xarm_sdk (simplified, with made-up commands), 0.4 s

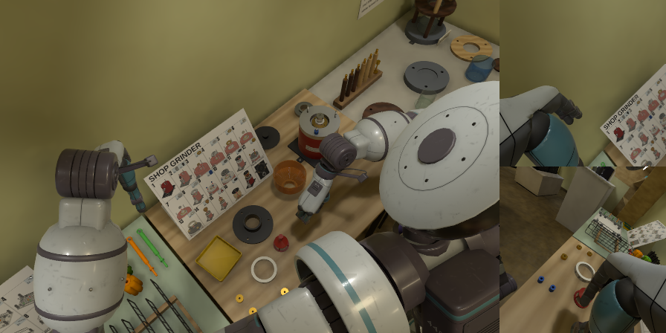R 374 44 127, -1 1 -100, -29 96 2, 15, tips 21 33 153, 23 83 155, 9 54 92. L 517 480 509, 0 0 -100, -100 0 0, 119, tips 21 14 152, 30 -130 154, 6 -130 154. Base. Camera -4 361 1208, 51 -18 -85, -45 -89 -9
right.set_servo_cartesian([373.5, 43.7, 127.3, 179.1, -0.2, -162.9])
right.set_gripper_position(107)
right.move_thumb(21.5, 33.4, 153.0)
right.move_index(22.9, 83.1, 154.9)
right.move_middle(8.8, 54.4, 92.4)
left.set_servo_cartesian([517.3, 479.6, 509.4, 179.9, 0.0, -90.0])
left.set_gripper_position(850)
left.move_thumb(21.4, 13.5, 151.9)
left.move_index(29.9, -129.6, 153.6)
left.move_middle(5.7, -130.1, 154.5)
base.move(0.0, 0.0, 0.0)

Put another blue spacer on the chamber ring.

right.set_servo_cartesian([324.8, 77.3, 88.5, 179.5, 0.1, -145.6])
right.move_thumb(21.5, 32.8, 152.9)
right.move_index(22.9, 83.0, 154.9)
right.move_middle(8.8, 54.4, 92.6)
left.set_servo_cartesian([517.3, 479.6, 509.2, 180.0, -0.1, -90.0])
base.move(-0.1, -0.1, 0.0)
